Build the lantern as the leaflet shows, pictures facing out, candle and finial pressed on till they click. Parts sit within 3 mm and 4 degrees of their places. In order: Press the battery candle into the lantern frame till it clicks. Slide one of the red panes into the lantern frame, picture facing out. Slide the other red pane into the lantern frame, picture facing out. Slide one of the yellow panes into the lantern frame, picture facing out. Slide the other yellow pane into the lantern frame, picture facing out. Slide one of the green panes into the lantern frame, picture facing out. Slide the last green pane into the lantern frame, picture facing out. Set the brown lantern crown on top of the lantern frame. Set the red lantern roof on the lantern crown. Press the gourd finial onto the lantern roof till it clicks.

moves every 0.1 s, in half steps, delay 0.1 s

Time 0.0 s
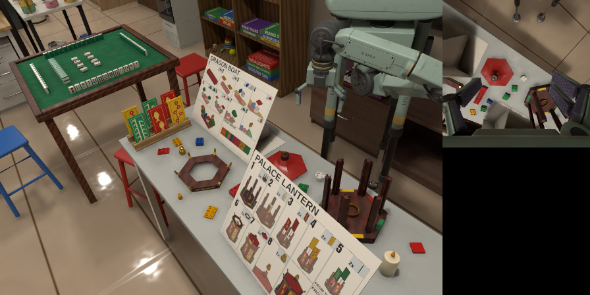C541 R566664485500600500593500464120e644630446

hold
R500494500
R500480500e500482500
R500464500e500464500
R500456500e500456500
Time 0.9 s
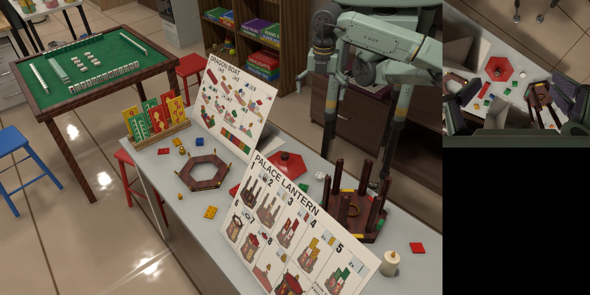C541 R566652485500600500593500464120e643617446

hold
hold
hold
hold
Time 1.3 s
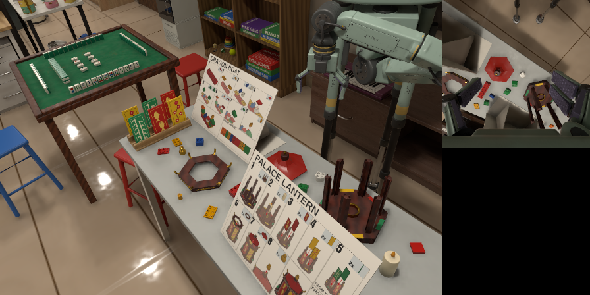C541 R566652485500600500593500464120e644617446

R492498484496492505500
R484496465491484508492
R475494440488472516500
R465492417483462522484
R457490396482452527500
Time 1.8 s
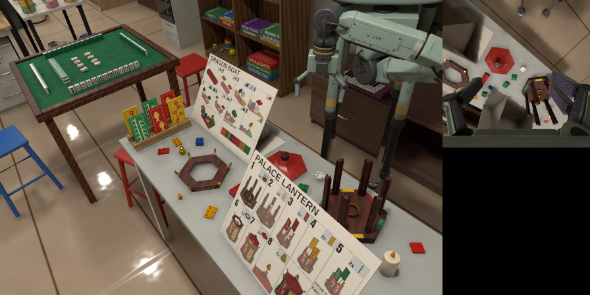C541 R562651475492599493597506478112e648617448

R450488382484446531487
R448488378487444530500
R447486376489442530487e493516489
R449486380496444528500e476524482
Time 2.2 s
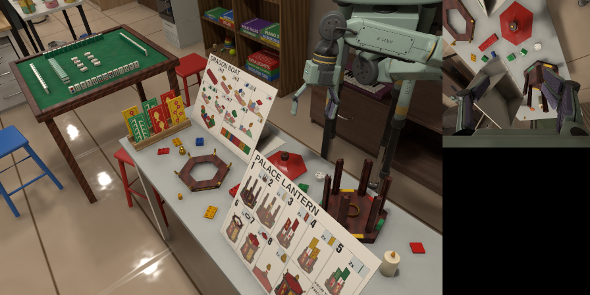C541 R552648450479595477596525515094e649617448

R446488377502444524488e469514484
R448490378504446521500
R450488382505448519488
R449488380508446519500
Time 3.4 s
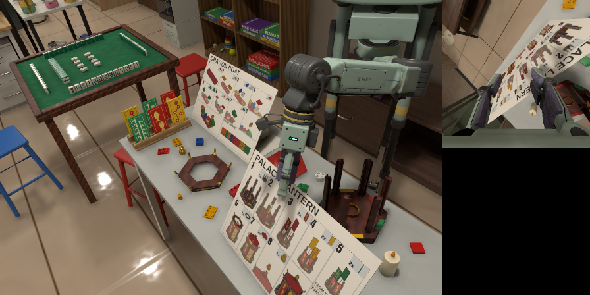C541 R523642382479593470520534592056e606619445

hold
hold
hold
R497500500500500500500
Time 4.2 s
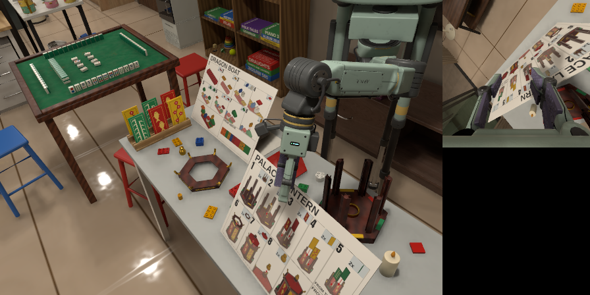C541 R526642379479592467516536592056e613619444

R600500482488498499500
R614498480490498497500
R619500481494498495500e601506507
R623506479498498493500
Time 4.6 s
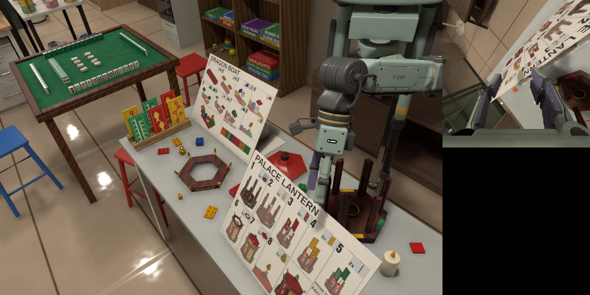C541 R548642375480589459515544588056e636619444

R613522481506500489500
R609544483514500488500
R591568487523498487500
R571586490530498488500
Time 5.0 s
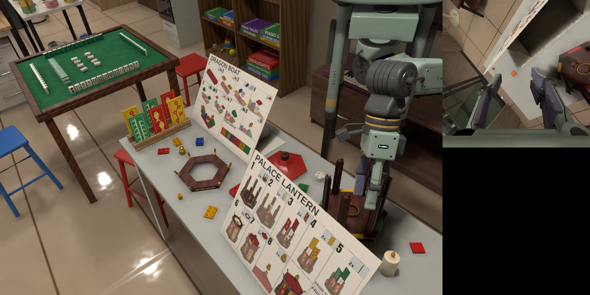C541 R572648372486592464517538591056e648623445

R562598492534500486500
R558600494535500487500
R552598495533500487500
R544592496529500489500
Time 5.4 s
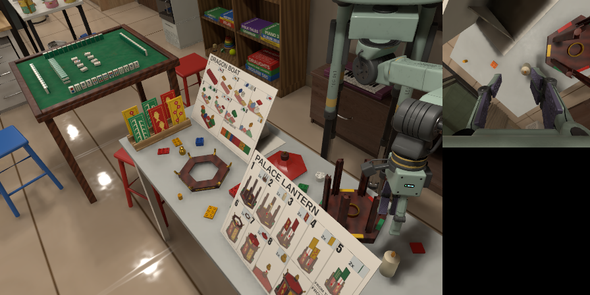C541 R586669370495599488519513597056e647632442

R530576498519500492500
R517558498508500496500
R506536499503500500500
hold
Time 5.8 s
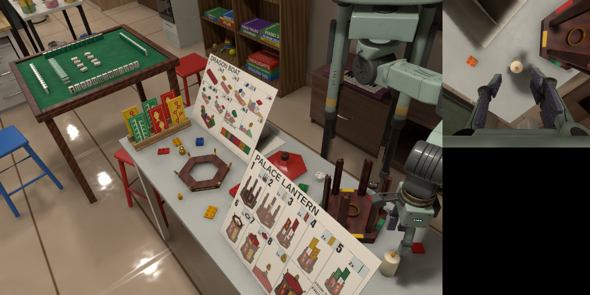C541 R591684369500600500520500598056e646638440

hold
hold
R500500500
hold
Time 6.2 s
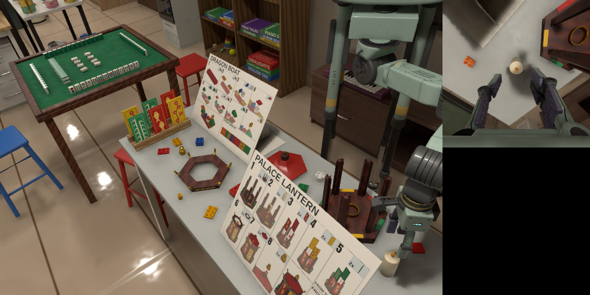C541 R591685369500600500520500598056e646638440

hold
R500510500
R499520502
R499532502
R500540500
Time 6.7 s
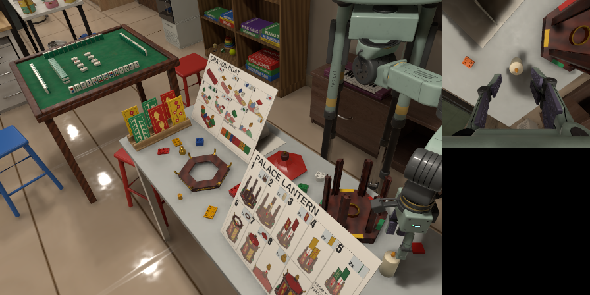C541 R591688370500600500520500598056e647640440

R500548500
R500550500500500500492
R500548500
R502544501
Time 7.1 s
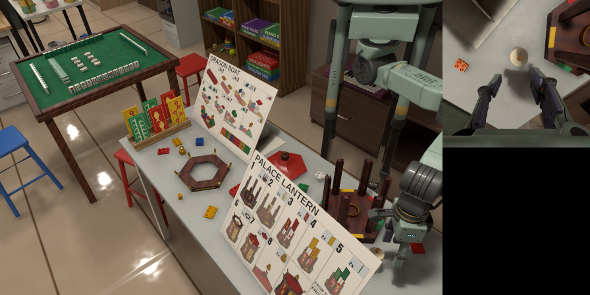C541 R591698370500600500520500598055e648645440

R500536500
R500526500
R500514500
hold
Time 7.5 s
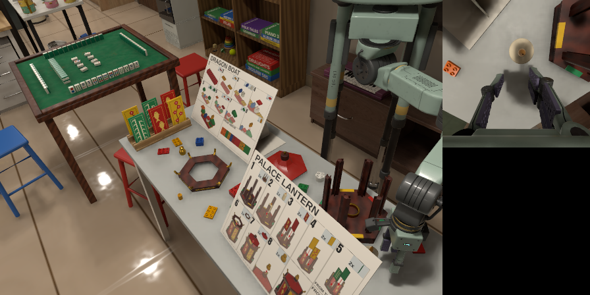C541 R591705370500600500520500598048e649648439

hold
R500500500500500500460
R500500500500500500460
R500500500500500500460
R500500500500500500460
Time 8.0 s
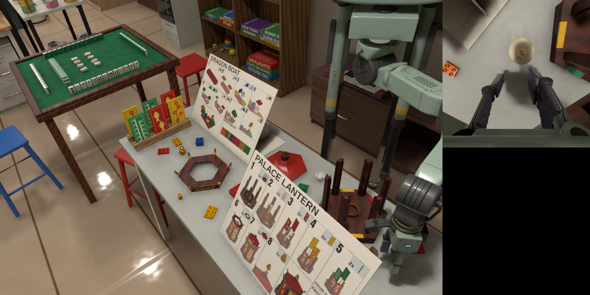C541 R591705370500600500520500598042e649648439

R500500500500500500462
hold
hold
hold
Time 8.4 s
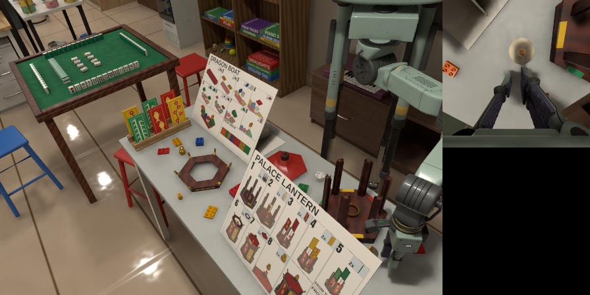C541 R591705370500600500520500598008e649648439

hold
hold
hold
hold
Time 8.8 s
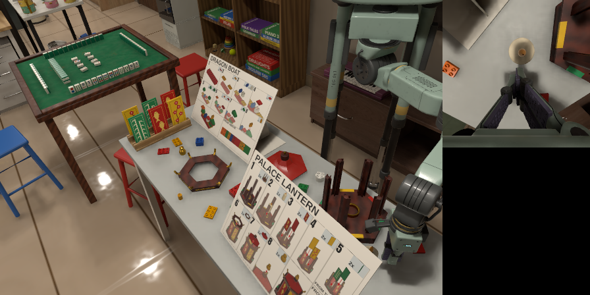C541 R591705370500600500520500598000e649648439

R500478500
R497456500500500500510
R490440503
R484444508501500498525
R477454507
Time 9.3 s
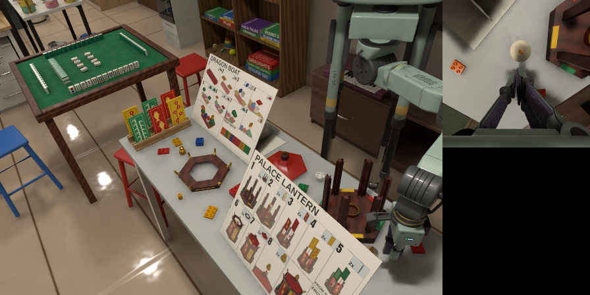C541 R590696370500600500520500598008e647643440

R473464509500500500528
R470470512
R470470512500500500525
R470474509
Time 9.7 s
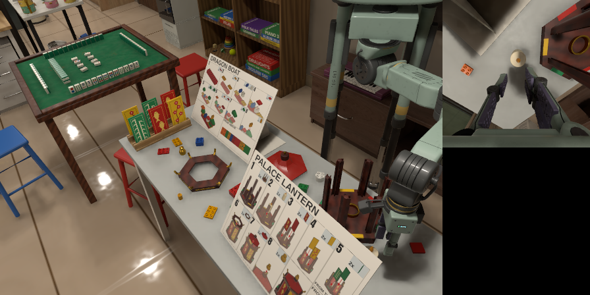C541 R584688372500600500520500598042e643639439

R473482509500500500509
R482508507
R492528504
R497526500
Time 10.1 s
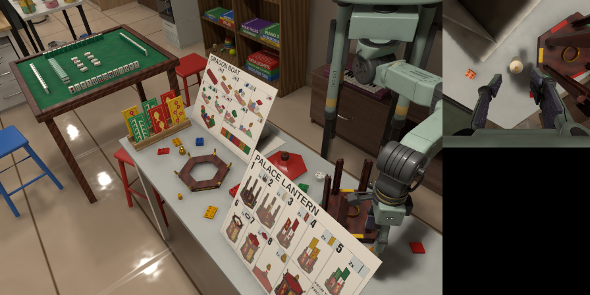C541 R579687374500600500520500598055e641639439

hold
hold
hold
hold
R502510501
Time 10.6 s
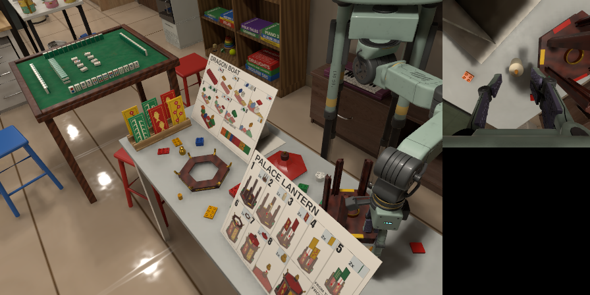C541 R579689374500600500520500598055e641640439

R502524501
R501538498
R500546500500500500493
R500548500
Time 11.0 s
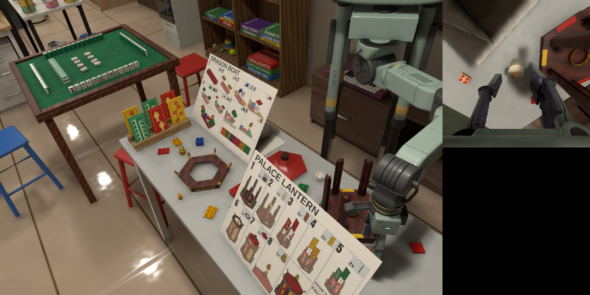C541 R579696374500600500520500598055e642643438

R500546500
R500538500
R500528500
R500516500
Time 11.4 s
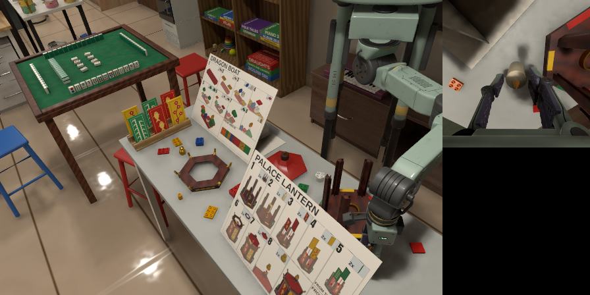C541 R579704374500600500520500598048e643647438

hold
hold
R500498500500500500460
R500498500500500500460
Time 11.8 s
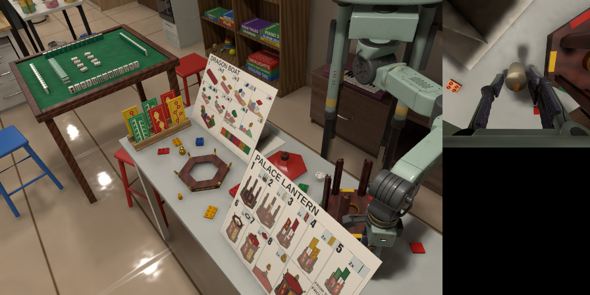C541 R579705374500600500520500598047e643648438

R499500502500500500460
R499500502500500500460
R500500500
hold
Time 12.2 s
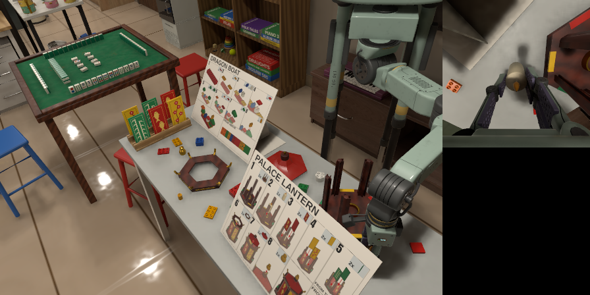C541 R579705374500600500520500598036e643648438

hold
hold
R500482500
R500460500
R499434502e496476502
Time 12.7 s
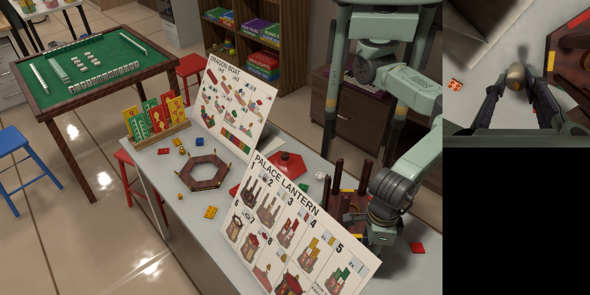C541 R579701374500600500520500598036e643645438

R501412506497500500500
R501394516493498502500
R500388526489498504500
R500386533486498505500
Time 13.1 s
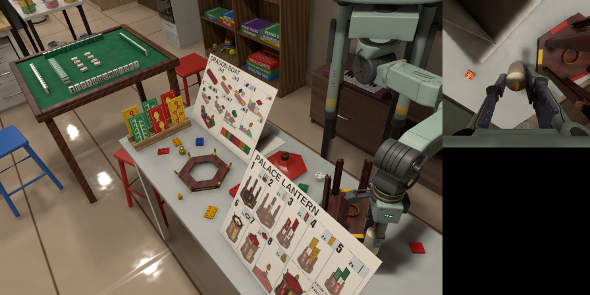C541 R579680377498600495519505598036e646636440

R500386536486496505500
R500392536486496505500
R500400543486498505500
R500430558492498504500
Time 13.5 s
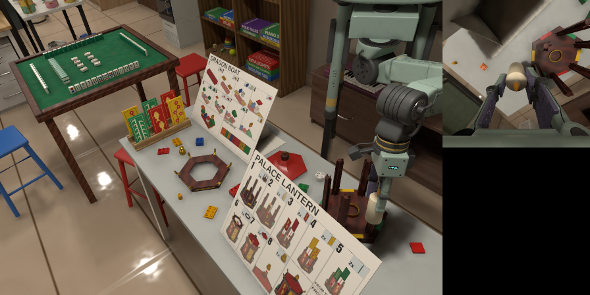C541 R579657385495598483516517597036e652624446

R501456580499496502500
R502480598508496499500
R502496605518498496500
R502508592526498492500
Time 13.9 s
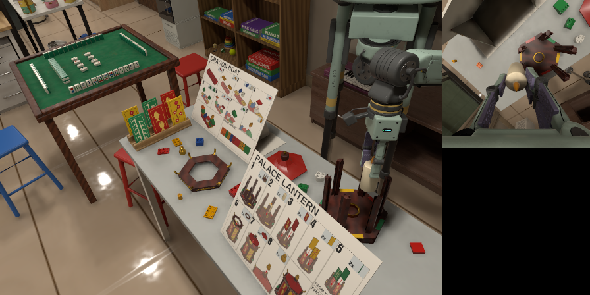C541 R580651405496599487514514598036e659619451

R500518571527498491500
R500530543519500495500
R499536517510500497500
R499524504
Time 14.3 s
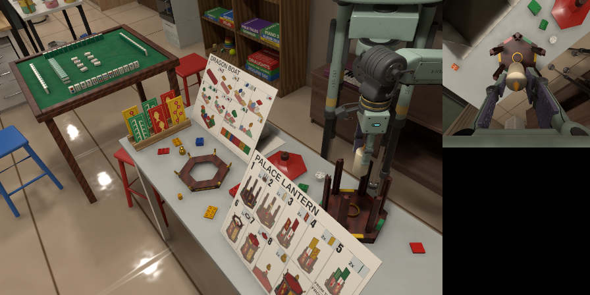C541 R580656415500600500514500599036e659621450

hold
R500500500
hold
hold
hold
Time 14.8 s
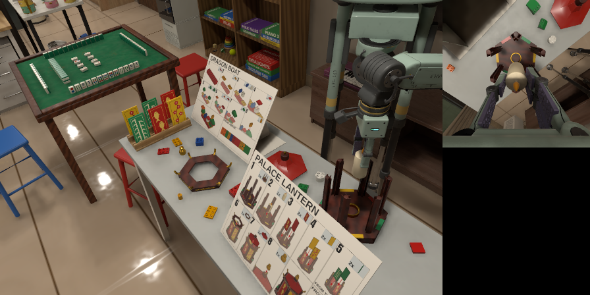C541 R580657416500600500514500599036e659622450

R500512500
R501528498
R503544500
R503556500
R500566500
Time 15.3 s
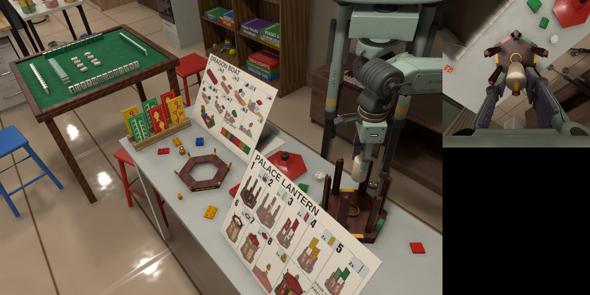C541 R580664415500600500514500599036e661626449

R500572500
R500576500
R500572500
R500566500
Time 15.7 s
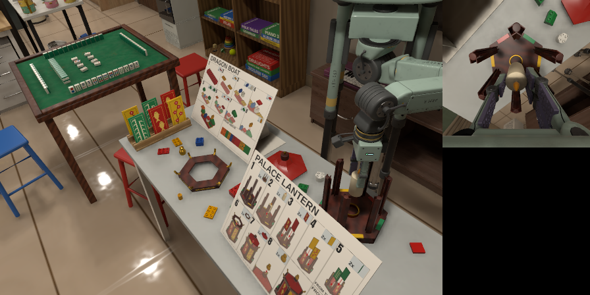C541 R580680415500600501514499599036e663634448

R500560500
R500546500
R502534501
R500518500
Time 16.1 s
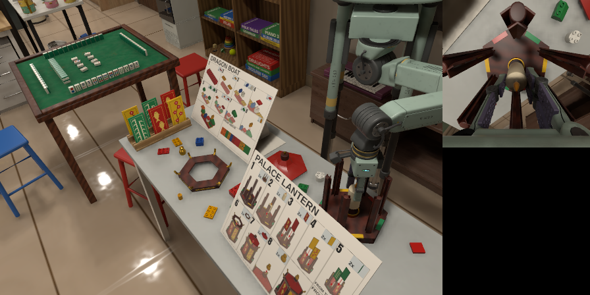C541 R580692415500600501514499599036e664639447

hold
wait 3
R500500500
R500504500
R500508500
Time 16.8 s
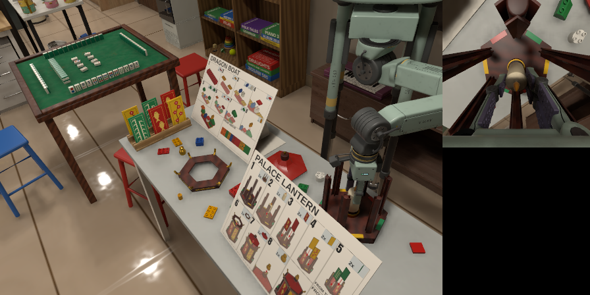C541 R580693415500600500514500599036e664639447

R500510500
R500510500
R500510500
R500508500
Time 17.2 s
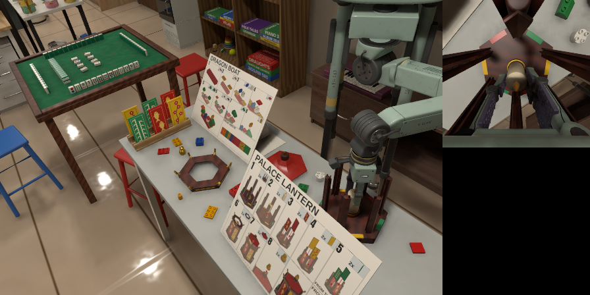C541 R580696415500600500514500599036e664640447

hold
hold
hold
R499506502
R500512500
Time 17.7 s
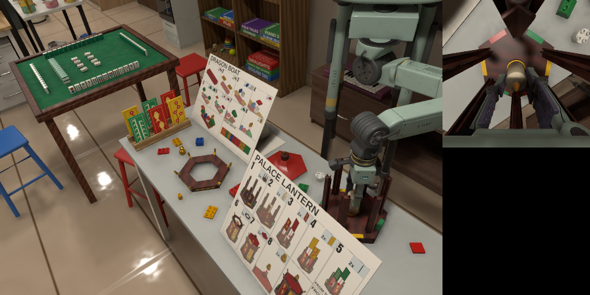C541 R580697415500600500514500599036e664641447

R500516500
R500514500
R500520500
R500526500
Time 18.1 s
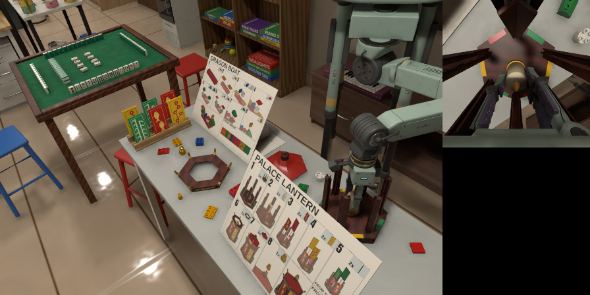C541 R580698415500600500514500599036e664641447

hold
hold
R500516500
R500506500
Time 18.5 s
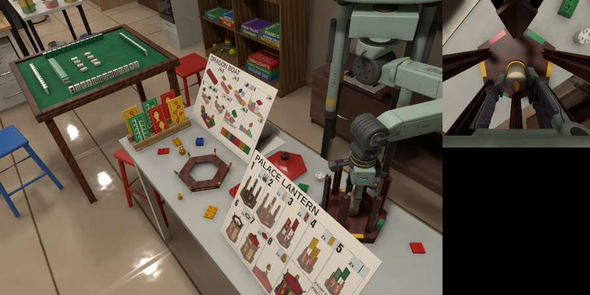C541 R580698415500600500514500599036e665641447

R500502500
R500498500
R500496500
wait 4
R500498500
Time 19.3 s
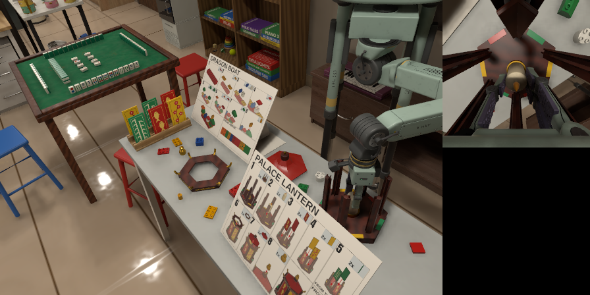C541 R580698415500600500514500599036e665641447

R500500500500500500514
hold
hold
hold
hold
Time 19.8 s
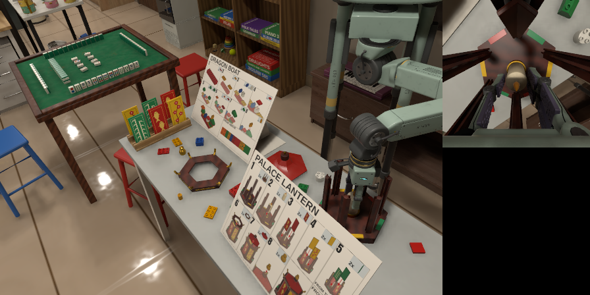C541 R580698415500600500514500599050e665641447

hold
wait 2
R500480500
R500454500
R500422500
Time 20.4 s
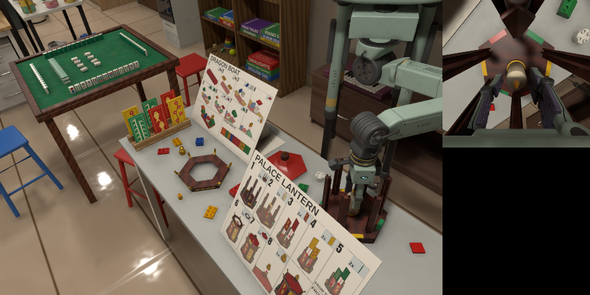C541 R580693415500600500514500599050e664639447

R500402500
R499390502e487454507
R495398506499498502497
R478420521492496507500
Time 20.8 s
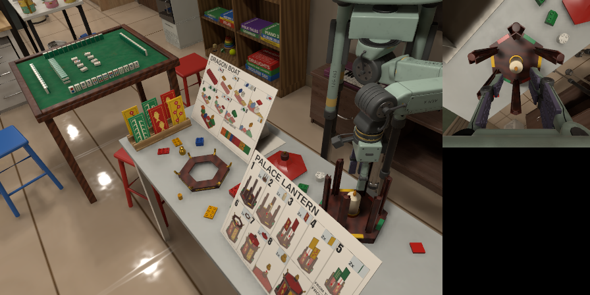C541 R580671416499600499513501599050e662629449

R459446539483492512494
R435474564474488520500
R418492583470486525495
R410500593478484526500
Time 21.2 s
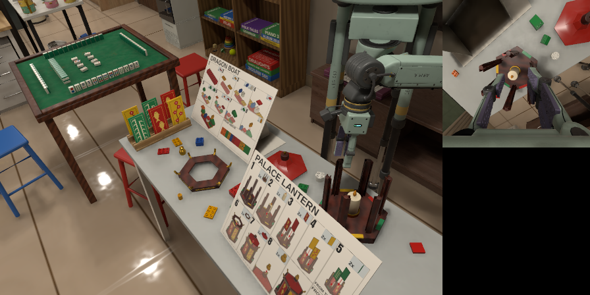C541 R567664429487597481504519598041e662623451

R408500596486484525494e458506475
R408498598496486522500e436514465
R408500598504486521495e422496473
R407500600509486517500e405502469
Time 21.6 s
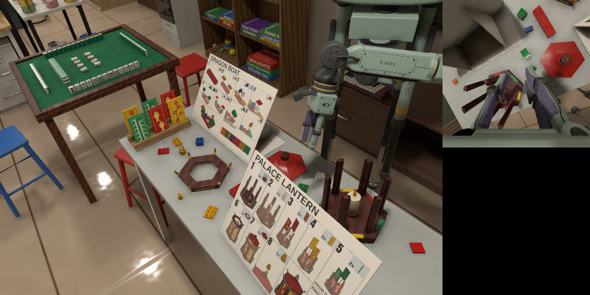C541 R547664449474593474489524596032e650622446

R408500598515488514495e395510469
R411500595517488513500e395500482
R412500594516488512495e395498489
R417498590514488511500e398498497
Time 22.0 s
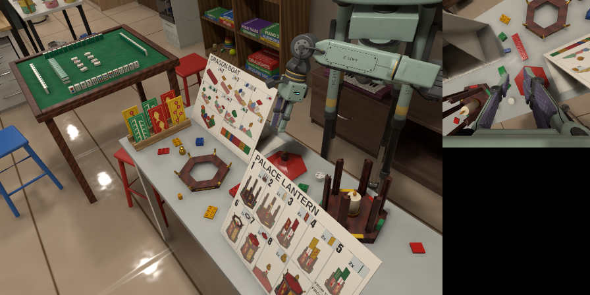C541 R528663470468593480478513597024e627622442

R421500585515488509500e404498504
R438500563512492507500e422510503
R460498542508496506500e441526497
R481500521e471524495
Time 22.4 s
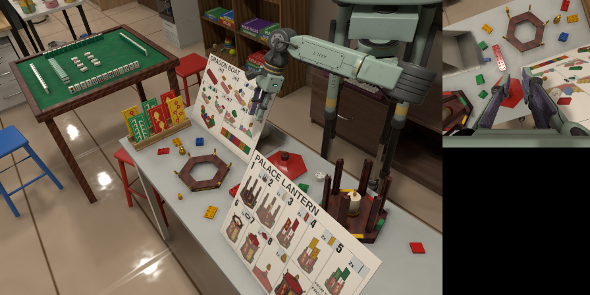C541 R514663485464592486471503596023e609624442

hold
R500500500
hold
hold
B499497500
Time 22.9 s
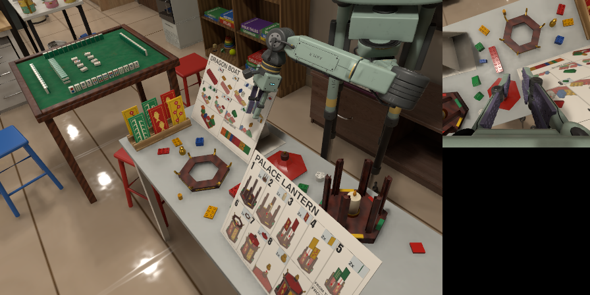C541 R514663486463592486471503596023e608625442

R500500500500498500500 B498491500
B497484500
R497502500500500500500 B495478500
B494473500
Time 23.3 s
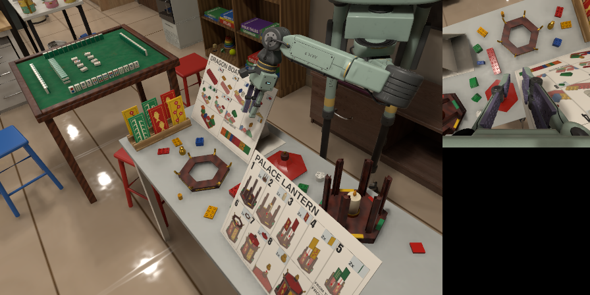C541 R508664489463592486470502595023e603625445

B493468500
B493465500
R500500500 B492461500
B491460500
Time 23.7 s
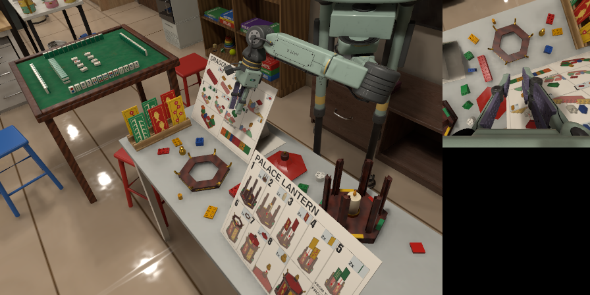C541 R496664497463592486470502595023e590625454

B491459501
B491459501
R500500500 B491460500
B492462500
